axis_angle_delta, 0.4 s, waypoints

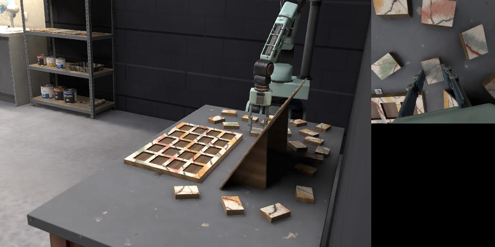R 465 -50 31, 0 0 -100, -5 100 0, 50. Base. Camera 2089 94 599, -90 -27 -33, -30 95 4

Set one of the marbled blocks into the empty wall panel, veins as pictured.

position: 0.3 -0.6 3.1; rotation: -0.67 0.07 -0.74 0.4; gripper: 4.5
base: 0.0 0.0 0.0
